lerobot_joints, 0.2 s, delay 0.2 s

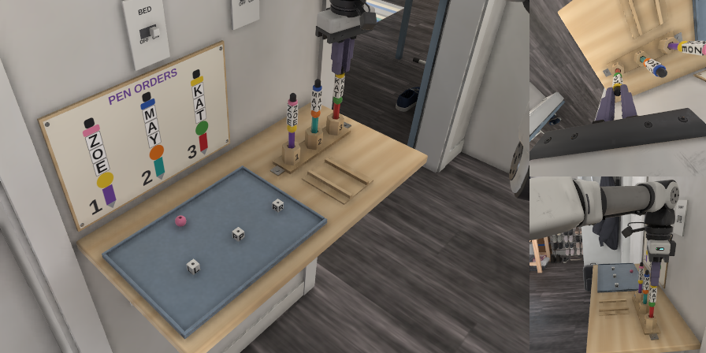R joints 69 112 -80 103 -67 94 51, 697 -112 173, 0 -1 -100, 25 97 -1, 12. Torso joints 557. Camera 170 684 670, 52 -56 -65, -73 -68 -1
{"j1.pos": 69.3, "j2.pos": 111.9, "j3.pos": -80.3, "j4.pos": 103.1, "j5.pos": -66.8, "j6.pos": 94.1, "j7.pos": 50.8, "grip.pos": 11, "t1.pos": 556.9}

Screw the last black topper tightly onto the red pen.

{"j1.pos": 69.4, "j2.pos": 111.9, "j3.pos": -80.6, "j4.pos": 103.0, "j5.pos": -66.5, "j6.pos": 93.7, "j7.pos": 104.6, "grip.pos": 8, "t1.pos": 557.3}
